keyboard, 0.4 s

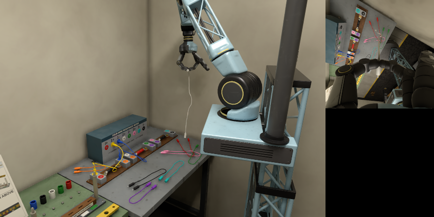R 168 292 1619, 5 99 -14, 98 -8 -20, 0, tips 0 -13 159, 30 114 166, 0 7 162, -30 118 162. Base. Camera 832, 0 32 95, 100 -1 0

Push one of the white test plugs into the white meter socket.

-
